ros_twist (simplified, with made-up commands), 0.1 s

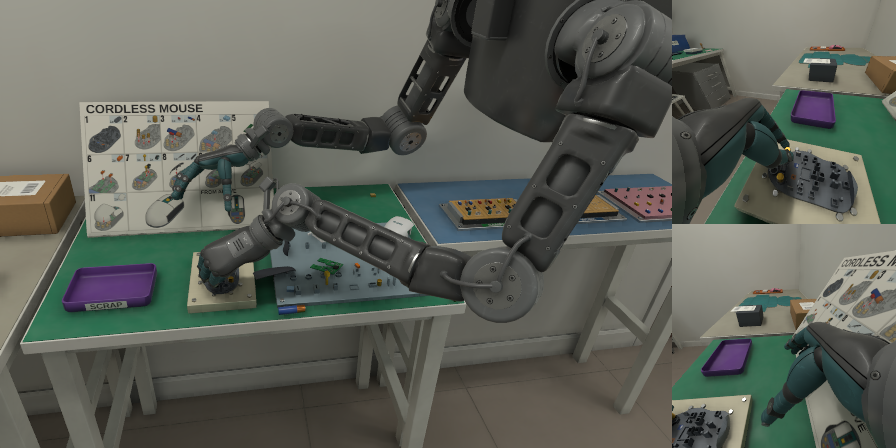R 604 -178 98, 31 52 -79, 93 -34 14, 96, tips 15 -12 123, 21 106 124, 4 106 125, -13 107 122. L 585 20 43, 32 -42 -85, -85 -52 -6, 0, tips 15 -37 125, 16 -57 126, 7 -43 68, -10 -41 60. Base. Camera 525 782 587, -19 -84 -50, -98 19 5

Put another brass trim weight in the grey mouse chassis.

right_twist: {linear: {x: 0.000, y: 0.000, z: 0.000}, angular: {x: 0.00, y: 0.00, z: 0.00}}
right_gripper: {position: 0.096}
right_thumb: {thumb_x: 0.000, thumb_y: 0.000, thumb_z: 0.000}
right_index: {index_x: 0.000, index_y: 0.000, index_z: 0.000}
right_middle: {middle_x: 0.000, middle_y: 0.000, middle_z: 0.000}
right_ring: {ring_x: 0.000, ring_y: 0.000, ring_z: 0.000}
left_twist: {linear: {x: -0.003, y: -0.003, z: 0.040}, angular: {x: 0.00, y: 0.05, z: 0.48}}
left_gripper: {position: 0.000}
left_thumb: {thumb_x: 0.000, thumb_y: 0.000, thumb_z: 0.000}
left_index: {index_x: 0.000, index_y: 0.000, index_z: 0.000}
left_middle: {middle_x: 0.000, middle_y: 0.000, middle_z: 0.000}
left_ring: {ring_x: 0.000, ring_y: 0.000, ring_z: 0.000}
cmd_vel: {linear: {x: 0.000, y: 0.000}, angular: {z: 0.00}}
